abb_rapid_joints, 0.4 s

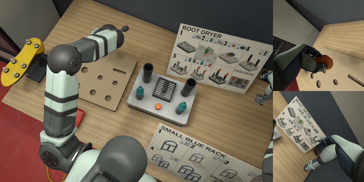R joints 162 17 -10 89 -7 -37 -25, 563 -318 374, 0 0 -100, 98 22 0, 81, tips 13 -10 103, 18 89 104, 3 90 105, -11 90 102. L joints 138 12 14 90 55 -20 37, 558 347 221, 2 -5 -100, -34 -94 4, 28, tips 14 -18 105, 18 -57 105, 3 -61 106, -10 -58 102. Torso joints 712. Base. Camera 106 -39 1124, 32 15 -94, 44 -90 1
T_ROB_R: MoveAbsJ [161.9,16.7,-9.7,89.2,-6.9,-36.6,-25.3], vmax, fine, tool0;
T_ROB_R: g_MoveTo 80.6;
T_ROB_R: Set_thumb [12.5,-10.3,103.3];
T_ROB_R: Set_index [17.7,89.0,104.3];
T_ROB_R: Set_middle [3.3,89.6,105.3];
T_ROB_R: Set_ring [-10.6,89.9,102.2];
T_ROB_L: MoveAbsJ [137.7,12.0,13.9,89.5,54.7,-20.1,37.3], vmax, fine, tool0;
T_ROB_L: g_MoveTo 28.1;
T_ROB_L: Set_thumb [13.8,-18.0,104.6];
T_ROB_L: Set_index [17.7,-56.7,105.2];
T_ROB_L: Set_middle [3.2,-60.7,106.1];
T_ROB_L: Set_ring [-10.5,-57.8,101.8];
Set_torso [712.1];
Set_base [0.0,0.0,0.0];

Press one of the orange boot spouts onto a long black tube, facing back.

T_ROB_L: MoveAbsJ [143.1,11.8,15.5,91.7,47.5,-18.4,25.2], vmax, fine, tool0;
T_ROB_L: g_MoveTo 13.3;
T_ROB_L: Set_thumb [13.8,-29.5,101.6];
T_ROB_L: Set_index [17.7,-53.2,104.2];
T_ROB_L: Set_middle [3.6,-54.3,104.0];
T_ROB_L: Set_ring [-10.4,-56.1,101.5];
Set_base [-0.1,0.1,0.0];
